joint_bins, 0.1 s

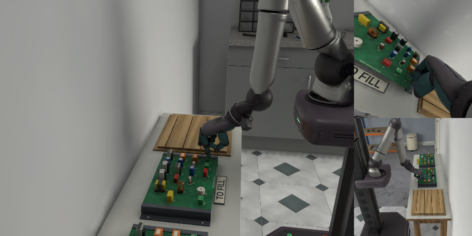R joints -25 37 4 137 40 -40 -15, 415 120 40, 11 -8 -99, 99 0 11, 0, tips 21 44 80, 17 47 124, 6 44 74, -10 40 66, -22 38 59. Torso joints 643. Base. Camera 347 1111 586, 15 -91 -39, -99 -17 -1

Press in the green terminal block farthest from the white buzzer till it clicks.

125 125 128 128 134 130 124 0 128 128 128 128 128 128 128 128 128 128 128 128 128 128 128 128 128 128 128
